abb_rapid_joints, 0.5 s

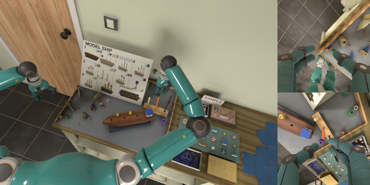R joints 144 94 -100 91 109 -103 75, 488 -415 1041, -1 -4 -100, 64 -77 2, 20, tips 0 -20 145, 12 18 146, -12 18 146. L joints 128 78 -81 106 -70 94 -13, 487 220 984, 1 0 -100, 35 -94 0, 40, tips 0 29 146, 12 -28 147, -12 -27 147. Torso joints 377. Base. Camera -41 -207 1839, 55 -8 -83, -4 -100 8
T_ROB_R: MoveAbsJ [143.9,94.4,-100.0,90.7,109.1,-102.7,74.8], vmax, fine, tool0;
T_ROB_R: g_MoveTo 20.5;
T_ROB_R: Set_thumb [0.0,-19.5,145.3];
T_ROB_R: Set_index [11.5,18.1,146.4];
T_ROB_R: Set_middle [-11.5,18.0,146.3];
T_ROB_L: MoveAbsJ [127.5,77.8,-80.6,106.3,-70.4,93.9,-12.6], vmax, fine, tool0;
T_ROB_L: g_MoveTo 39.7;
T_ROB_L: Set_thumb [0.0,29.2,145.6];
T_ROB_L: Set_index [11.5,-27.7,146.6];
T_ROB_L: Set_middle [-11.5,-27.4,146.7];
Set_torso [377.4];
Set_base [0.0,0.0,0.0];

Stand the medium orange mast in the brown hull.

T_ROB_R: MoveAbsJ [143.2,90.6,-98.6,91.9,110.6,-101.6,79.4], vmax, fine, tool0;
T_ROB_R: g_MoveTo 21.0;
T_ROB_R: Set_thumb [0.0,-19.8,145.4];
T_ROB_R: Set_index [11.5,18.5,146.5];
T_ROB_R: Set_middle [-11.5,18.1,146.3];
T_ROB_L: MoveAbsJ [127.5,77.9,-80.6,106.3,-70.4,93.8,-12.7], vmax, fine, tool0;
T_ROB_L: g_MoveTo 40.1;
T_ROB_L: Set_thumb [0.0,29.0,145.2];
T_ROB_L: Set_index [11.5,-27.4,146.2];
T_ROB_L: Set_middle [-11.5,-27.1,146.2];
Set_base [-6.6,-30.3,-0.4];
